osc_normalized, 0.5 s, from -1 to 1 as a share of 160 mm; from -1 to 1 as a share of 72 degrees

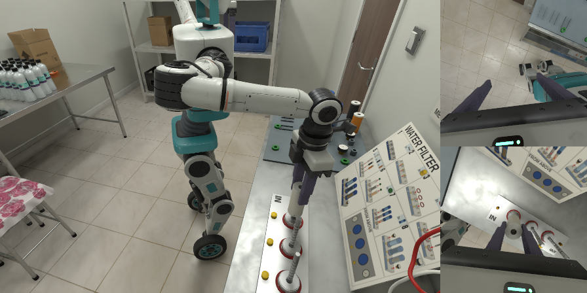R 202 -600 156, -1 0 -100, -11 -99 0, 41. L 224 298 377, 0 0 -100, 0 -100 0, 128. Base. Camera -80 -976 633, 15 79 -59, 98 -20 -3

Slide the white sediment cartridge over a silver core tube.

[0.001, -0.001, -0.168, 0.000, 0.000, 0.000, 0.52, 0.000, 0.000, 0.000, 0.000, 0.000, 0.000, -1.00, 0.000, 0.000, 0.000]
